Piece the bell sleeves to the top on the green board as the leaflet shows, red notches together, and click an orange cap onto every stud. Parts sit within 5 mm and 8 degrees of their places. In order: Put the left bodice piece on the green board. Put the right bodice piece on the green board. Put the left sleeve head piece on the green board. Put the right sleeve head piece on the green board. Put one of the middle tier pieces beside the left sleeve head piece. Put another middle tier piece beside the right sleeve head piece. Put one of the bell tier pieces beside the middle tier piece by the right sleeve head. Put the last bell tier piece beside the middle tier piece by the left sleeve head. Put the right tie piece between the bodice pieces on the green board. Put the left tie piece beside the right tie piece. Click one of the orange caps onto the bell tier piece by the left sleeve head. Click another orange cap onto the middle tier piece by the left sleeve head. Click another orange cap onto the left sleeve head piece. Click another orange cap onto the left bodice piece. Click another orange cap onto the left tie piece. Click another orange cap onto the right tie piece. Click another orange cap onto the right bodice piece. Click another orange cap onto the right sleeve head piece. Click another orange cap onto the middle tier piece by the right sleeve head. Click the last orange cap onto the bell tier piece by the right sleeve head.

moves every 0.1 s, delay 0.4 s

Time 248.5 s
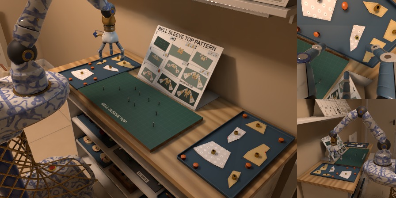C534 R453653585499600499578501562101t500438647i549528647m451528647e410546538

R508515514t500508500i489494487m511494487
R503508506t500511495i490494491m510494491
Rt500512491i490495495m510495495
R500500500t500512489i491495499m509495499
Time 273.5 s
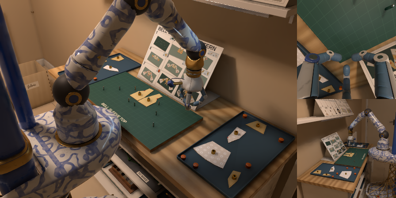C534 R549660469499600500542500591027t500479633i519511633m481511633e493546440

R552504468500513499500
R544507473500511499500
R532512481500508499500
R519512489500505499500
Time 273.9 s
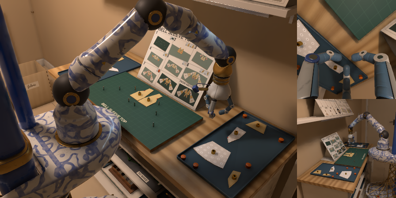C534 R569660456499600500557500582027t500479633i519511633m481511633e501554437

R509509496
hold
R500501501
hold
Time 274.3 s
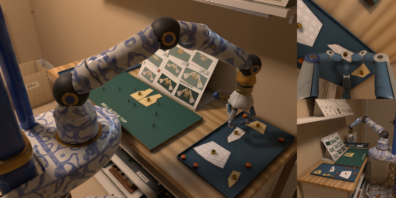C534 R586664446499600500568501573027t500479633i519511633m481511633e512567433

hold
hold
R499502499
R499505499
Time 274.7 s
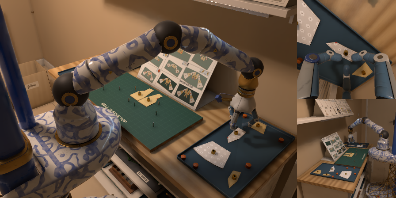C534 R587665445500600500569500572027t500479633i519511633m481511633e513570433

R500509499
R500511500
R500513500
R500513500
R500512500
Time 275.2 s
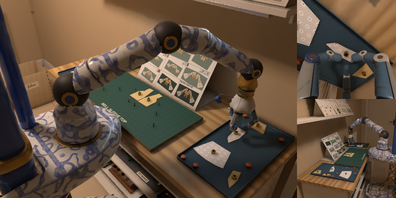C534 R587667445500600500569500572027t500479633i519511633m481511633e514571433

R500510500
R500507500
R500504500
hold
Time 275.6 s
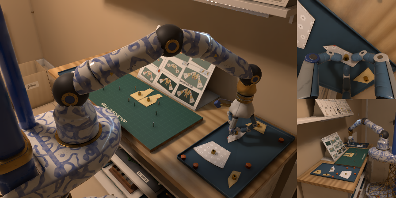C534 R587672445500600500569500572027t500479633i519511633m481511633e515573433

hold
hold
R500500500t500506500i495497500m505497500
hold
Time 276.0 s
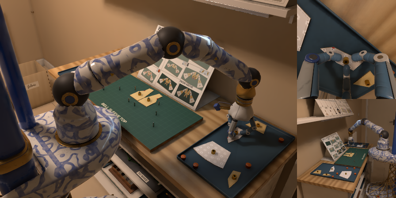C534 R587675445500600500569500572027t500479633i519511633m481511633e516574433

hold
Rt500504500i495497500m505497500
Rt500504500i495497500m505497500
Rt500504500i495497500m505497500
Rt500500499i498499498m502499498
Rt500502497i495497495m505497495
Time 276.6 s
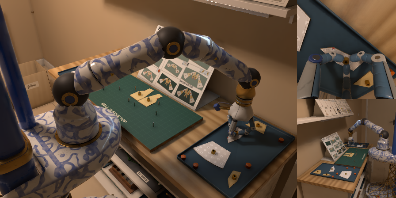C534 R587675445500600500569500572017t500484633i514509633m485509633e516575433

Rt500505496i492495493m508495493
Rt500506496i491495494m509495494
R500497499
R500493499m508496495
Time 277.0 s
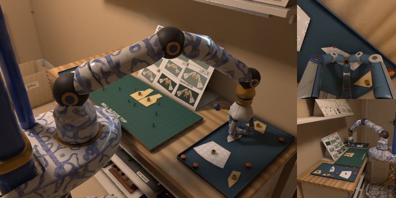C534 R587675445500600500569500572011t500486633i512507633m488507633e516574433

R499485500
R499476501
R494471502499497500500
R486471503499492500500
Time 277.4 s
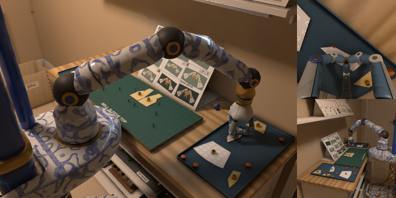C534 R587674445500600500569500572009t500487632i511506632m489506632e515574433

R472478507500485500500
R457488513500477501500
R447496520500470501500
R442500527500466501500
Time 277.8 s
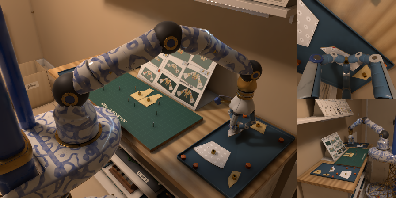C534 R586666445500600500568500573009t500487632i511506632m489506632e513569433

R441500531500464501500
R443500535500464501500
R444500537499464501500
R446500539499465501500
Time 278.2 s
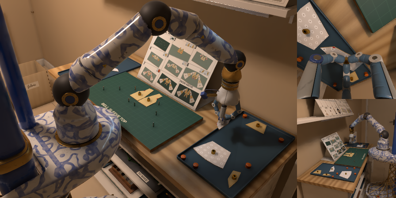C534 R567660452501600500537500593009t500487632i511506632m489506632e500551433

R446500541500464502500
R448500542500465502500
R450501544500465501500
R451500545500465501500
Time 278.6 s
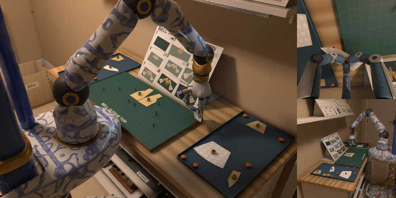C534 R544660467501600500486501599009t500487632i511506632m489506632e489542436

R451500545500465501500
R452500546500465501500
R453500547500464501500
R453500548500464501500
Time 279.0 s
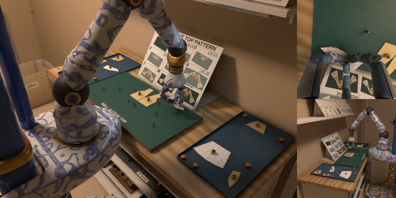C534 R525660482501600500444501583009t500487632i511506632m489506632e484540440

R455501548500465500500
R457502546500467500500
R464504540501472501500i492495494
R473508529501479501500
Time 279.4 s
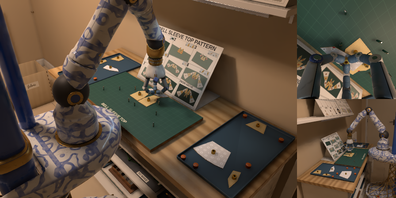C534 R505660501500600499411500545009t500487632i511506632m489506632e481541448

R484509517501488500500
R493507507501495500500
R499503502
hold
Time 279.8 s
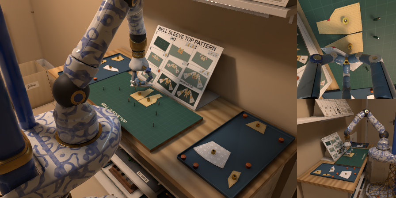C534 R487661520500600499400500499009t500487632i511506632m489506632e480545459

R500500500500500500500
hold
hold
R500501500500498500500
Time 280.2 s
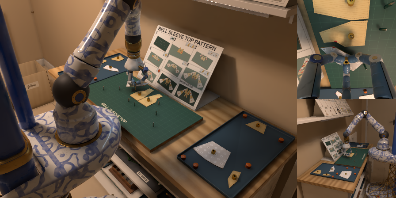C534 R483664525500600500401500488009t500487632i511506632m489506632e481548463

R500502499500497500500
R500503499
R500503500500499500500
R500504500
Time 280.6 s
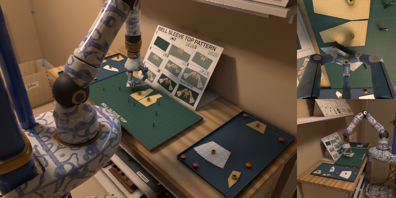C534 R483664525500600500401500488009t500487632i511506632m489506632e481548463

R500504500
R500506500
R500507500i492494494m507495495
R500509500
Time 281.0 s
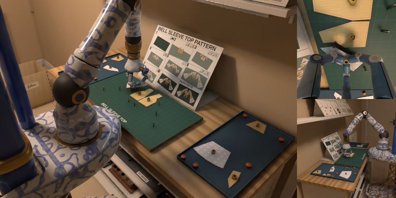C534 R483666525500600500401500485009t500487632i511506632m489506632e481549463

R500510499
R500509500
R500506500
R500503500
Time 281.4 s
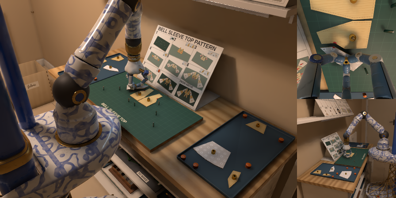C534 R483668525500600500401500485009t500487632i511506632m489506632e482550465

hold
hold
Rt500503498i496497497m504498498
Rt500500501i499500500m501500500
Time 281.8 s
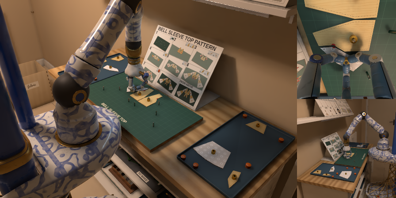C534 R483671525500600500401500485009t500487632i511506632m489506632e482552466

Rt500499500i501500500m499500500
Rt500498500i501501500m498501500
Rt500498500i502501500m498501500
Rt500497500i503501500m497502500
Rt500493501i507504501m493504501
Rt500492501i508505501m493505501
Rt500492501i508505501m493505501
Ri505504501m495504501
R500498500i504503501
R500493500t500500501i501501501m499501501
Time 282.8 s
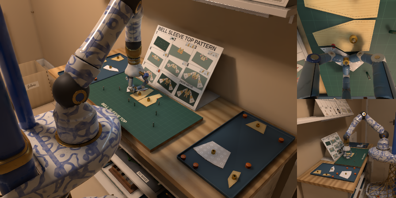C534 R483672525500600500401500485023t500479632i517509632m483509632e482552466

R500483500t500505499i497499499m502499499
R500473499t500508498i493496497m507496497
R500472500t500501500i499500500m500499500
R500478500t500501499i497498499m503498499
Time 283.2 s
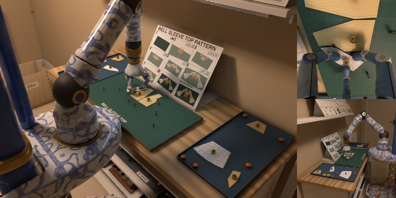C534 R483671525500600500401500485034t500475633i522513633m479513632e482551466

R500487500t500498501i501500502m499501502
hold
hold
R500500500
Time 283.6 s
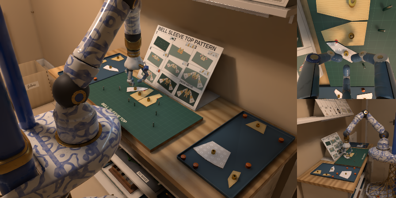C534 R483661525500600500401500485025t500480632i518511631m482510631e480547462

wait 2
B500501500
B500507500
B500515500
B500523500
B500529500
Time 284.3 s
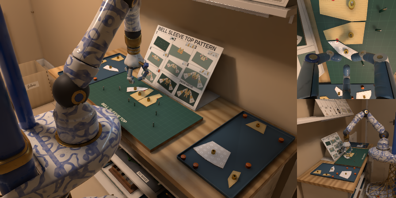C534 R483659525500600500401500485026t500479632i518510633m482511633e480546460

B501536500
B501542500
B500547500
B500552500
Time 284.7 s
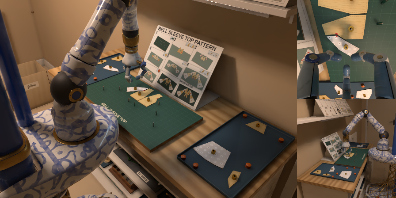C534 R479659530500600500401500485026t500479632i518510633m482511633e474546467

B501553500
B501554500
B500554500
B500553500
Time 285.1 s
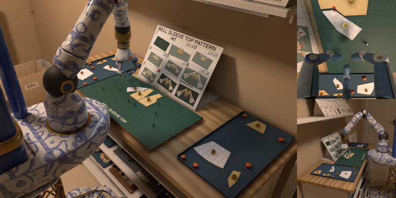C534 R469659542500600500401500485026t500479632i518510633m482511633e465546478

B501550500
B501547499
B500541500
B500536500
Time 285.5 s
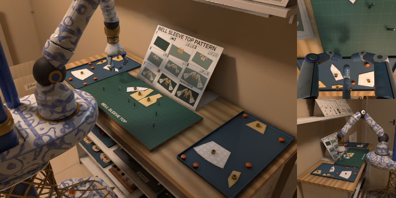C534 R454659559500600500401500485026t500479632i518510633m482511633e451546495

B500529500
B500522500
B500514500
hold
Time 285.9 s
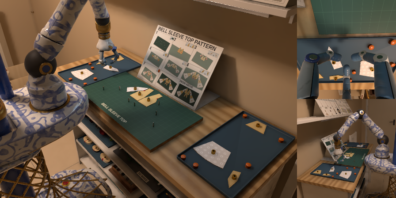C534 R442659574500600500401500485026t500479632i518510633m482511633e439546510

hold
hold
hold
hold
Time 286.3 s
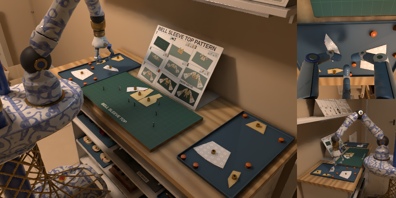C534 R435659581500600500401500485026t500479632i518510633m482511633e432546517

hold
R500500500500502500500
R501500501500506500500
R502499502500515500500
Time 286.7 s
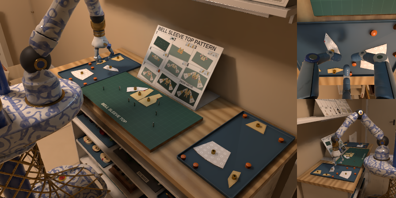C534 R436659581500600500401500485026t500479632i518510633m482511633e432546517

R503499502500525500500
R503500503501533500500
R504500504501538500500
R504499504500540500500
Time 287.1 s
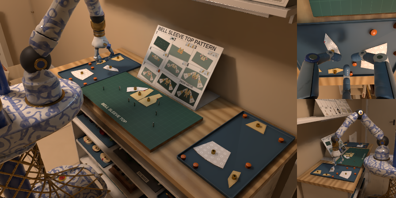C534 R436659581500600500401500488026t500479632i518510633m482511633e432546517

R504499504500540500500
R504499503500541499500
R505500504500541499500
R504500504501540500500
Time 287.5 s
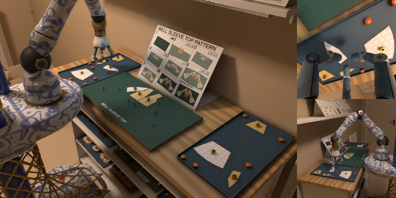C534 R437659583500600500405500532026t500479632i518510633m482511633e429545519

R504500504501540500500
R505499503500541500500
R504499504500541500500
R504500504500541500500
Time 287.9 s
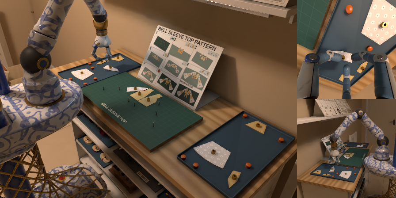C534 R439659584500600500439500579026t500479632i518510633m482511633e425545522

R504500504501540499500
R505500504501540499500
R504499504500541500500
R504499503500541500500
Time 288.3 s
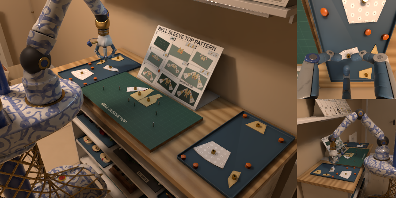C534 R441659586500600500493500600026t500479632i518510633m482511633e422545525

R504500504501540500500
R504503504501538500500
R504507503500537500500
R503512502500529500500
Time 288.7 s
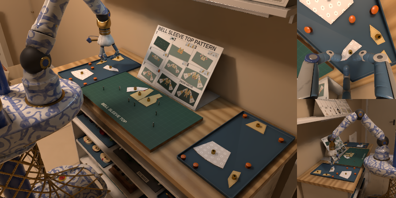C534 R443659588500600499557501582026t500479632i518510633m482511633e418546529

R502515502500520500500
R501512501500510500500
R500508500500504499500
hold
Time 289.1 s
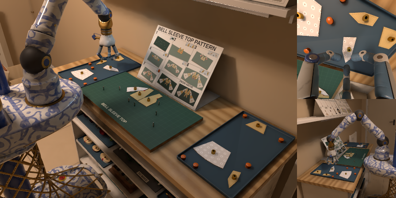C534 R444660589500600500588500547026t500479632i518510633m482511633e416548531

R500501500501500500500
hold
hold
R500501502
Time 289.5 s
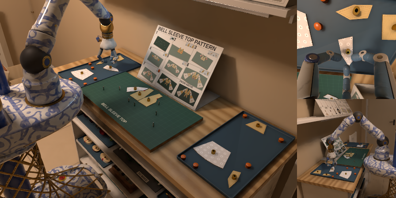C534 R445665589500600499596500529026t500479632i518510633m482511633e416550534

R500504504
R500508504
R500511503
R500512502
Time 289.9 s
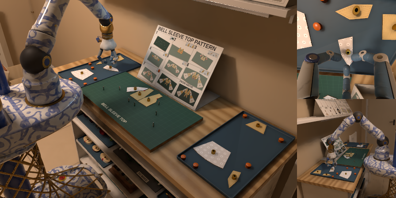C534 R445666589500600500596500529026t500479632i518510633m482511633e416550534

R500513501
R500512500
R500509500
R500507500
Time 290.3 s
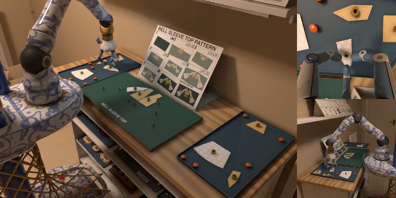C534 R445669591500600500596500529026t500479632i518510633m482511633e417553537

R500505500
hold
hold
hold
